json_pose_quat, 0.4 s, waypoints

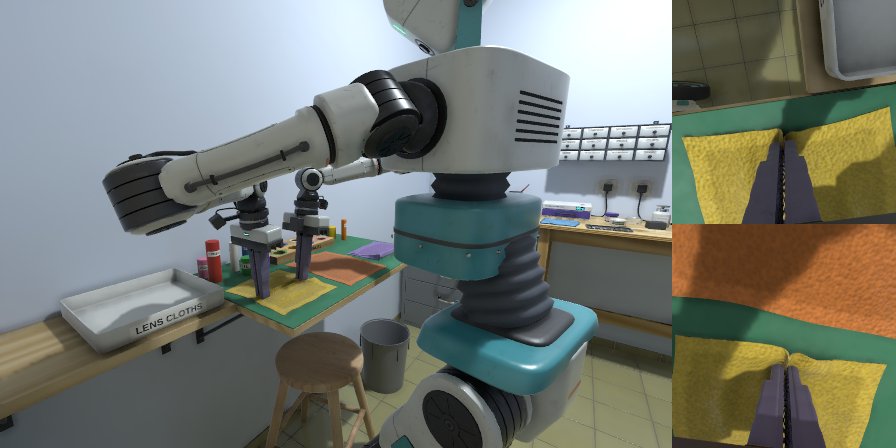R 425 139 19, -4 14 -99, -97 -25 0, 3. L 391 270 18, 2 -7 -100, 97 25 0, 3. Base. Camera -274 572 336, 77 -61 -21, -62 -78 -1
{"right": {"position": [0.425, 0.139, 0.019], "rotation": [0.044, -0.789, 0.611, 0.059], "gripper": 0.003}, "left": {"position": [0.391, 0.270, 0.018], "rotation": [0.028, 0.612, 0.790, -0.023], "gripper": 0.003}, "base": [0.000, 0.000, 0.000]}

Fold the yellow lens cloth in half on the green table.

{"right": {"position": [0.437, 0.141, 0.050], "rotation": [0.044, -0.788, 0.612, 0.050], "gripper": 0.004}, "left": {"position": [0.402, 0.275, 0.050], "rotation": [0.029, 0.613, 0.789, -0.018], "gripper": 0.004}}
